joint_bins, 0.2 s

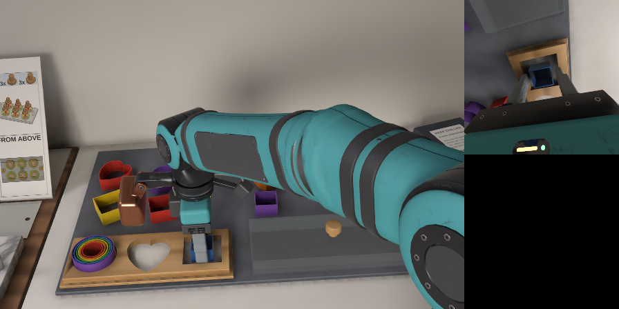R joints -23 -2 116 0 65 -60, 564 211 43, 0 0 -100, -99 13 0, 54. Camera -168 233 734, 82 -10 -57, -16 -99 -6

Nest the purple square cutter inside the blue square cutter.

128 127 127 128 130 128 125
